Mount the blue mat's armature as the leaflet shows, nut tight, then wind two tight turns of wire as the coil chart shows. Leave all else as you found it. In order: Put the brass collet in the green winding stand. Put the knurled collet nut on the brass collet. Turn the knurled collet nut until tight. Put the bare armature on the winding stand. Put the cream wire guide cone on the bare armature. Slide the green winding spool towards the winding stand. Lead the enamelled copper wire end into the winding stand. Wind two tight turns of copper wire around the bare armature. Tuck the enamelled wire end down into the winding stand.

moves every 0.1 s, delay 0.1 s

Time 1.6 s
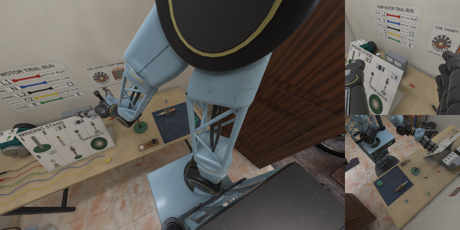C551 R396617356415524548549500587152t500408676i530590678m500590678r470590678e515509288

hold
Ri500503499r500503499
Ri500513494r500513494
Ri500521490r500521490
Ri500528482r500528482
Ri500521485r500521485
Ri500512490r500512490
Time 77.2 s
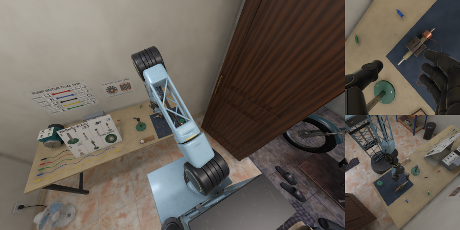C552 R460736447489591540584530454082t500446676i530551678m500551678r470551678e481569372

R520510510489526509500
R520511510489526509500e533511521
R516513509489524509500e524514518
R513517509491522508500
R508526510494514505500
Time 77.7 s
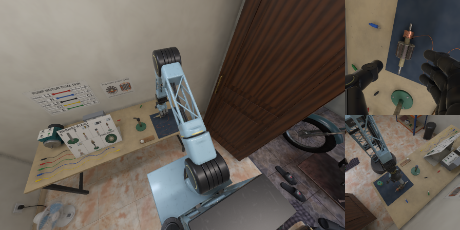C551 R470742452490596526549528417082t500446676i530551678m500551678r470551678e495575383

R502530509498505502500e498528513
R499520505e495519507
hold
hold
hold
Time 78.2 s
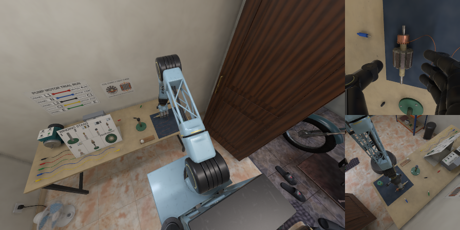C551 R471751455489597524540526412082t500446676i530551678m500551678r470551678e495583386

R497511502t500502500i500498500m500498500r500498500
R495521504500499500500t500501500i500499500m500500499r500499500
R495524505t500507500i500496500m500497500r500496500e490523506
R496520505t500501500i500499500m500499500r500499500e489520504
R497517504t500502500i500498500m500498500r500498500
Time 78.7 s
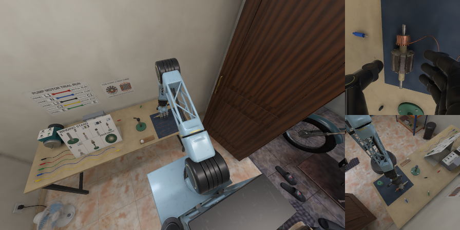C552 R469759457489597523541526412077t500449676i530549678m500550678r470549678e491592388

R498516503t500511498i500494499m500493499r500494499
R499515504t500501500i500499500m500499500r500499500
R498514503
R498508502
Ri500501500m500501500
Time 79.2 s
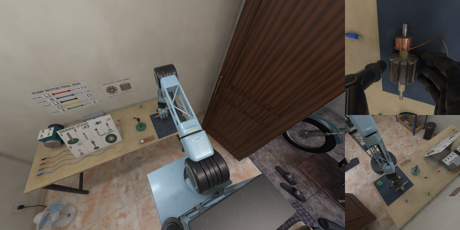C552 R468767459489597523541526413072t500452676i530547678m500547678r470547678e490599390

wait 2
Rt500502500i500498500m500498500r500498500
Rt500505500i500495500m500495500r500495500
hold
Rt500505500i500495500m500495500r500495500
Rt500505500i500495500m500495500r500495500
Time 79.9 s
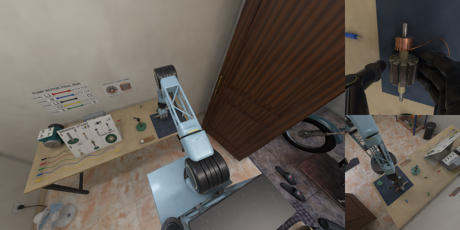C552 R468768459489597524541526413066t500454676i530544678m500544678r470543678e490599390

Rt500505500i500495500m500495500r500495500
Rt500505500i500495500m500495500r500495500
Rt500505500i500495500m500499500r500495500
Rt500505500i500495500r500500499
Rt500500499i500495500m500501500
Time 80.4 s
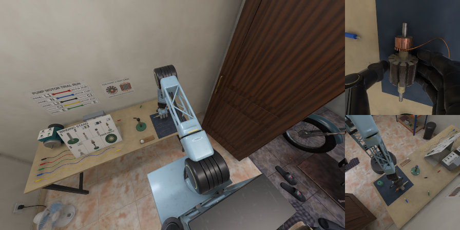C552 R468768459489597524541526413057t500460676i530537678m500540678r470539679e490599390

Ri500495500
Ri500495500
Ri500494500r500500501
Ri500494500
Ri500494500
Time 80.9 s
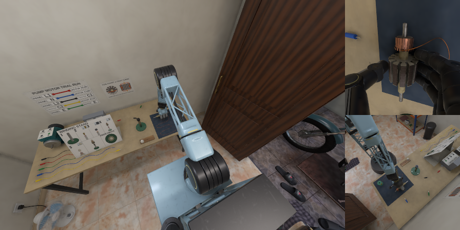C552 R468768459489597524541526413058t500459675i530531678m500541678r470540678e490599390

Ri500494500
Ri500494500
Ri500494500
Ri500493500
Ri500493499
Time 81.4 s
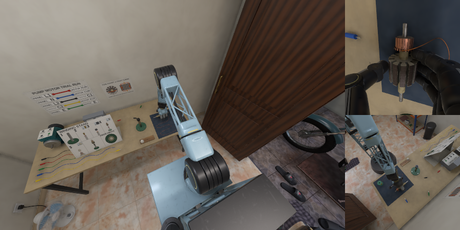C552 R468768459489597524541526413058t500459675i530524679m500541678r470540679e490599390

Ri500493499
Ri500493499
hold
Rt500505499i500496498m500497499r500496499
Rt500518496i500491496m500490498r500490498
Rt500529492i500485494m500484497r500484497
Rt500531490i500484493m500484497r500483496
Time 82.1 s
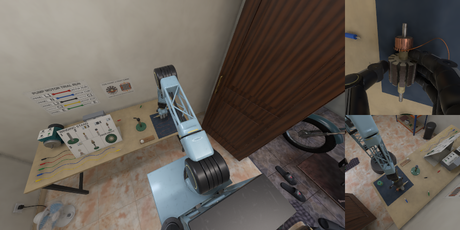C552 R468768459489597524541526413053t500462675i530518678m500539678r470538678e490599390

Rt500531490i500482493m500483497r500482496
Rm500482496
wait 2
R499484499
R498467498501499499500
R493449495508494497500
R488439489516488496500
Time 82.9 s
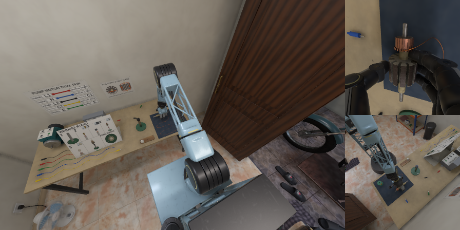C552 R467760458489596525543527414053t500462675i530518678m500539678r470538678e489589386

R484438485520484495500
R482444484520484494500e487455469
R480455484521483493500
R477464483523482493500
R479472482524482493500
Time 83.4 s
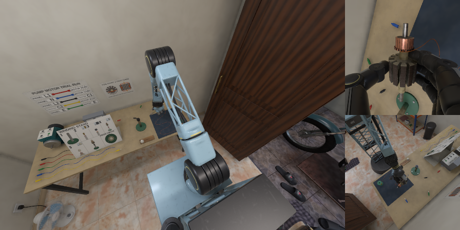C552 R458731451486582556568549446053t500462675i530518678m500539678r470538678e484567372

R479478482524482493500
R477482482524481493500
R476485481525481493500e467517490
R478485482525481494500e466522491
R478486482525481494500e467526492
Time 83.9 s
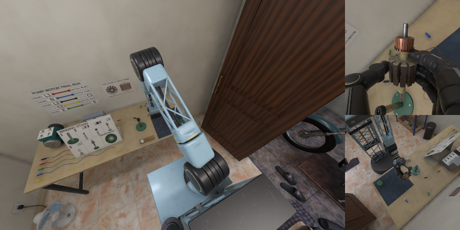C552 R445721442470553579585552497053t500463675i530518678m500539678r470538678e467572365

R478485483525481494500e471529494
R478486483525481494500e471531494
R478485484525481494500
R477486484525480494500
R478487484525480494500
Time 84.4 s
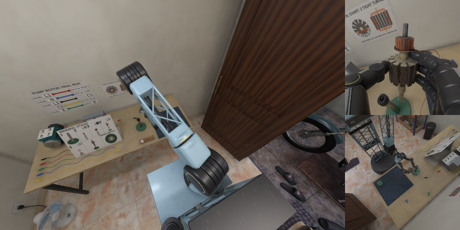C552 R432713433445521580582531548053t500463675i530518678m500539678r470538678e453587361

R478488484524481494500e476533491
R477490484521485495500e477529488
R476494483516489497500e480522488
R476500483509494499500e484515488
R477505484
